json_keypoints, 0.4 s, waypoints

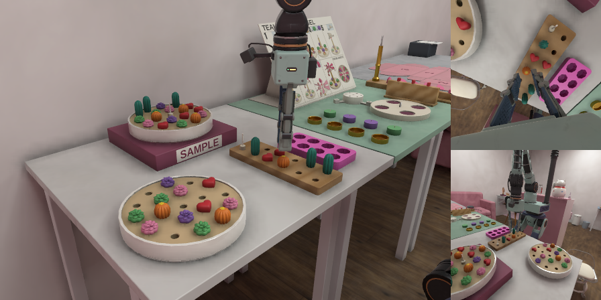R 444 198 87, 0 1 -100, 71 -70 0, 31. Camera 3 754 377, 68 -60 -41, -67 -74 -2
{"arm": {"points": [444.3, 197.1, 206.9, 426.3, 215.8, 87.1, 462.3, 180.0, 86.8]}}

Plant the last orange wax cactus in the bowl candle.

{"arm": {"points": [444.5, 195.4, 164.4, 426.5, 213.5, 44.5, 462.6, 177.8, 44.4]}}
